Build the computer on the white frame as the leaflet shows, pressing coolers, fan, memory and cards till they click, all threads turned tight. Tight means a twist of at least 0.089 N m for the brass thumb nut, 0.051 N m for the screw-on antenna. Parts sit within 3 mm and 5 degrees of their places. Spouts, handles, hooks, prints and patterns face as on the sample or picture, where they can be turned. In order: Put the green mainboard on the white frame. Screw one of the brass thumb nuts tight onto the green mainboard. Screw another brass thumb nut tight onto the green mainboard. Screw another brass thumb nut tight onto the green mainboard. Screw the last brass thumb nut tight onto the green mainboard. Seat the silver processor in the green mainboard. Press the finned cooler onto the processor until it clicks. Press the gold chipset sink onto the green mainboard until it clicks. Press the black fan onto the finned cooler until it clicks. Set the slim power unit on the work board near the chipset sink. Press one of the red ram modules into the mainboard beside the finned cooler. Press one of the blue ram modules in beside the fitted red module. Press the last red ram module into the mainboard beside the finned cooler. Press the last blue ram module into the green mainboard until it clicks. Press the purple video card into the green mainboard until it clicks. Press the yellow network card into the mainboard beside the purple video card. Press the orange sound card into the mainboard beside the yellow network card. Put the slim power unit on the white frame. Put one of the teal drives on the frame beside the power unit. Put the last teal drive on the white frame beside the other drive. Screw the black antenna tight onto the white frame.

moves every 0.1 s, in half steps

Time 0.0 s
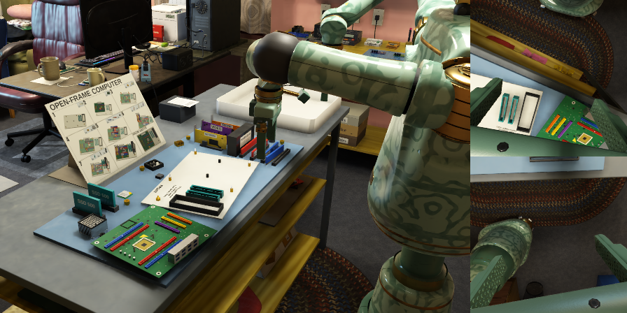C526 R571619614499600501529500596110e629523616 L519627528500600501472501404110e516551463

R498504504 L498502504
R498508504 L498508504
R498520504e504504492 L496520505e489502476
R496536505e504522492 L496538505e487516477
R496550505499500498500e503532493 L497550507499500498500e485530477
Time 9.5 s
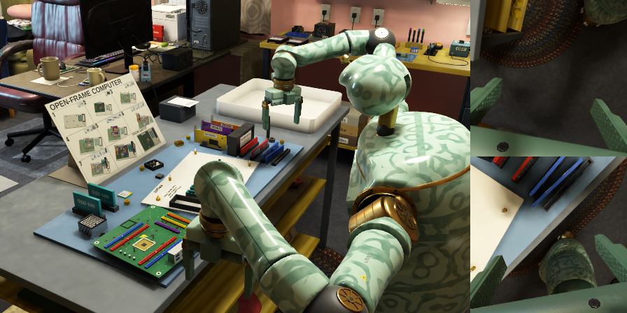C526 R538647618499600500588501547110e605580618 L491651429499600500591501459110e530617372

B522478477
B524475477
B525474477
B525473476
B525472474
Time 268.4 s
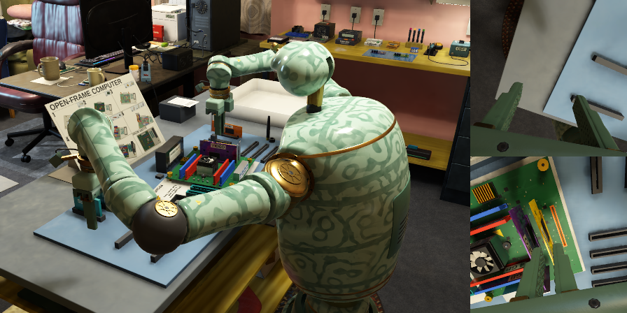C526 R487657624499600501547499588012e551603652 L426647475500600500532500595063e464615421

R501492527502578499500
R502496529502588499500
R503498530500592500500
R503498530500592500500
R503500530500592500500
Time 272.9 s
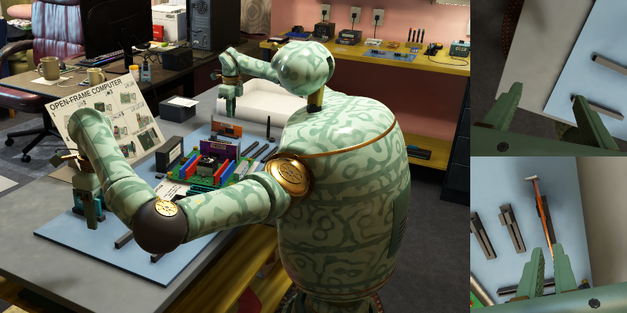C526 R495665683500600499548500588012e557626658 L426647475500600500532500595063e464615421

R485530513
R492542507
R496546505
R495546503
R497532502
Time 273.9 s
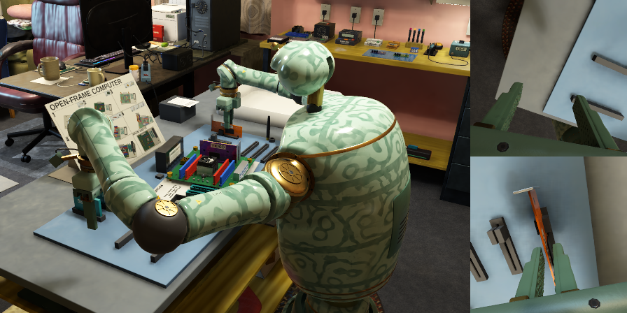C526 R494677684499600500548501587007e557632657 L426647475500600500532500595063e464615421

hold
hold
hold
hold
R496470505
R496440505
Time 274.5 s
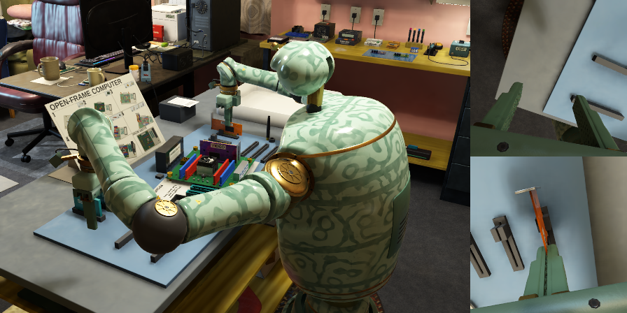C526 R494672684499600499548501588001e557631657 L426647475500600500532500595063e464615421

R496440500500492500500
R495462491499478498500
R493472479499458498500
R493472467500440500500
R494468457500424500500
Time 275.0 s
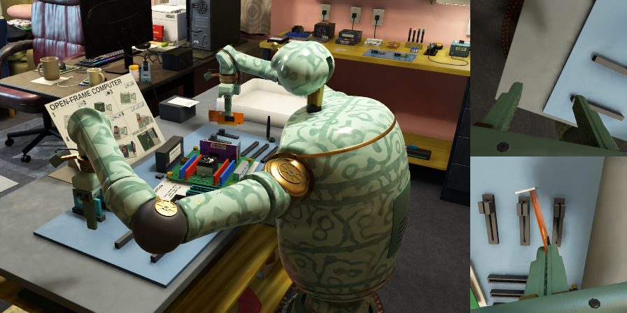C526 R493661678499600500515501599001e557624657 L426647475500600500532500595063e464615421

R494470453500414500500
R491474452500412500500
R490476450499410498500
R492476449499410498500
R492476449498410501500
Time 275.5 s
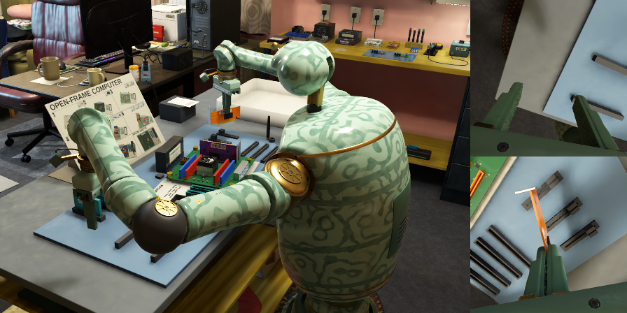C526 R492654664500600501438499578001e558618657 L426647475500600500532500595063e464615421

R493478451498410501500
R493480451499412498500
R492482449499412498500
R490482450498410501500
R490482450498410501500
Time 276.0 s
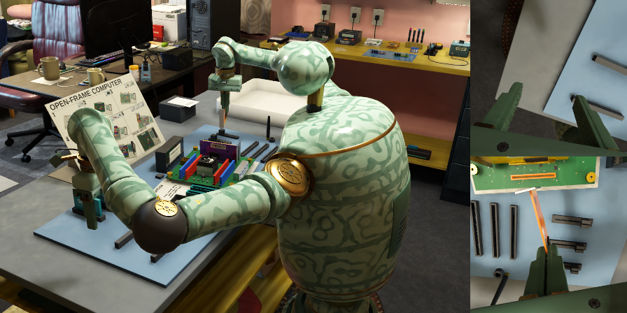C526 R491648650499600500400499507001e558613657 L426647475500600500532500595063e464615421

R492484449498410501500
R492486449500410500500
R492486449500410500500
R492488449498410501500
R492492449497412499500
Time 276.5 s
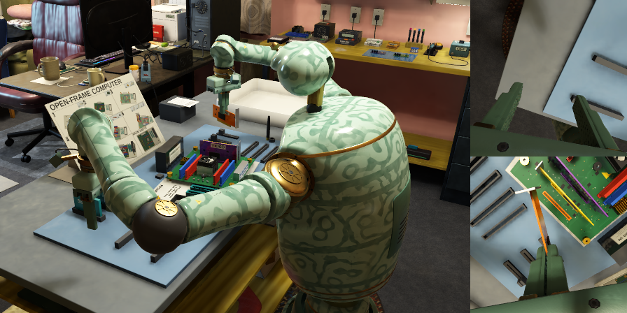C526 R490644636499600500428499431001e556608655 L426647475500600500532500595063e464615421

R492496454498418501500
R492502461498430501500
R494516473498450501500
R496538484500470500500
R496570493500486500500
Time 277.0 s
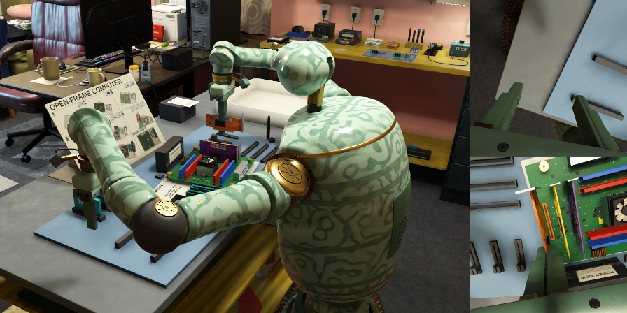C526 R489649628498600500468499405001e553608654 L426647475500600500532500595063e464615421

R497596499
R498594501
R497572502
R498540501
R498516501
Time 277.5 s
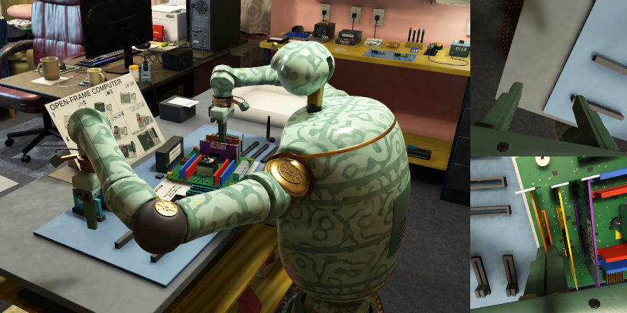C526 R489667628498600500468499405001e554618656 L426647475500600500532500595063e464615421

hold
hold
R494508501
R494512501
R495512503499502498500
R497512502
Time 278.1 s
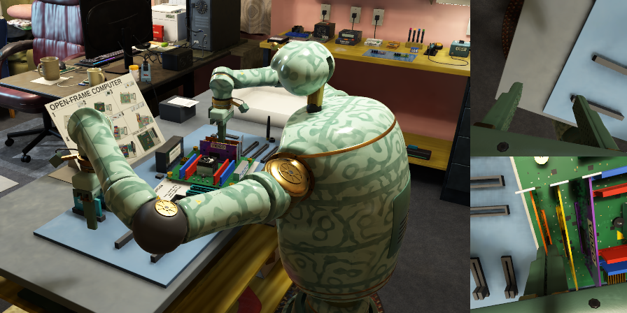C526 R489668628499600500468499405001e553619656 L426647475500600500532500595063e464615421

R497514502
R497516502
R497520499
R497526499
R498534501
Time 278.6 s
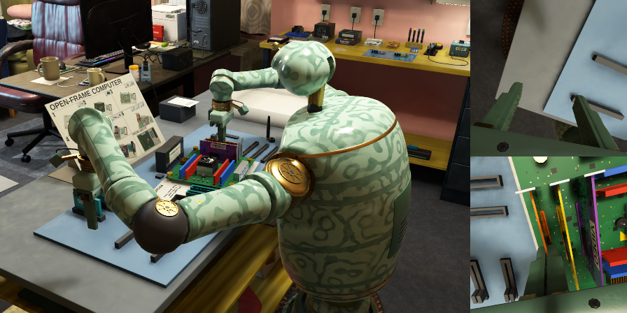C526 R489670628498600500467499406001e553620656 L426647475499600500532500595063e464615421

R497540502
R497542502
R498542501
hold
R498538501
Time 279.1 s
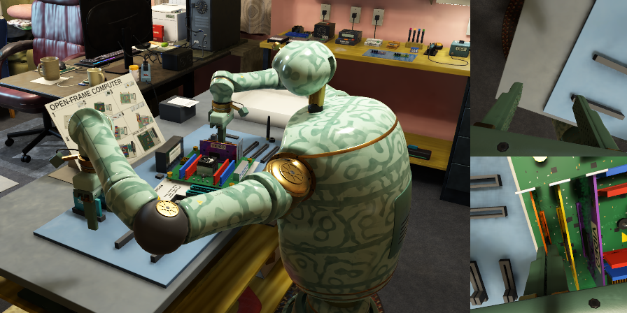C526 R489671628498600500467500405001e553621656 L426647474499600500532500595063e464615421

R498526501
R498514501
R498506501
R498498501
hold
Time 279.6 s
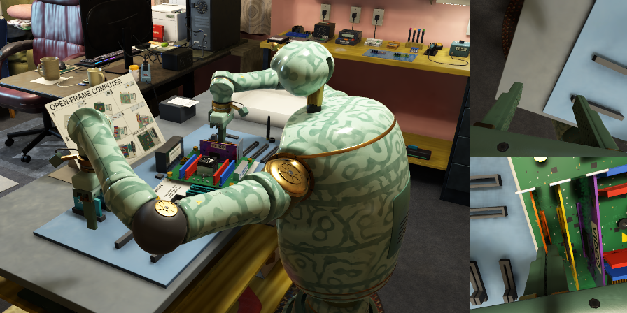C526 R489671628498600500467500405001e553620656 L426647475500600500532500595063e464615421

hold
R496496500
hold
hold
R497500499
R498502501499500498512
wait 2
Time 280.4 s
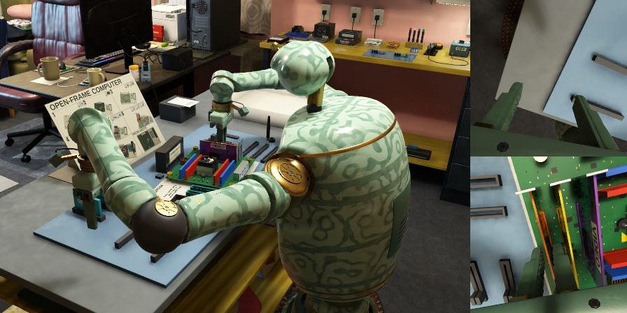C526 R489671628498600500467499405012e553620656 L426647475499600500532500595063e464615421

hold
hold
hold
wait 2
R496488500
R496470500
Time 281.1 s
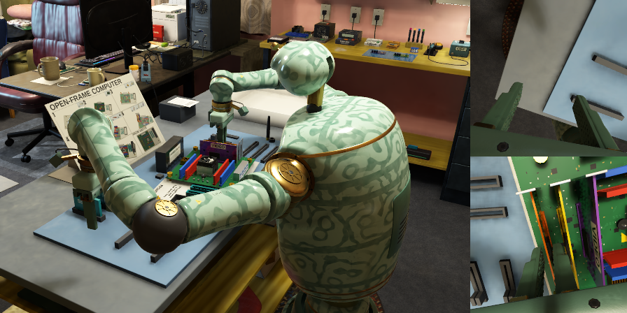C526 R489670628499600499467499405012e553620656 L426647475500600500532500595063e464615421

R497452502
R495444503500498500540
R487452501500492500540
R476466495499480498524
R458478491499462498500
